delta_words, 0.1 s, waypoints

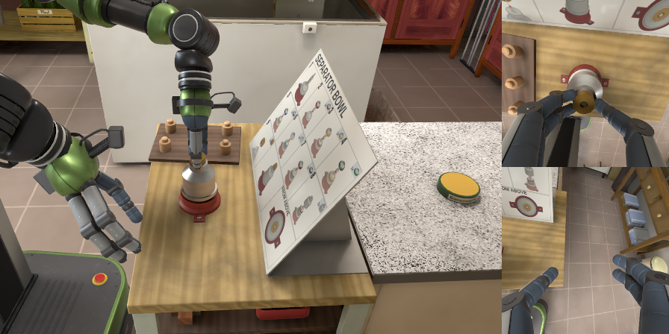R -149 444 420, 58 79 -20, 11 -32 -94, 79, tips 0 -49 145, 12 48 147, -12 47 147. L -85 526 705, 0 100 0, 7 0 -100, 23, tips 0 20 146, 12 -21 147, -12 -20 147. Base. Camera 651, 3 61 79, 100 -4 0

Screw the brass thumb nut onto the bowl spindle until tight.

R right 0 tipaway 0 open 1t500499500i500501500m500500500 L right 1 cw 22 close 16t500475486i500522491m500522491 B500500500
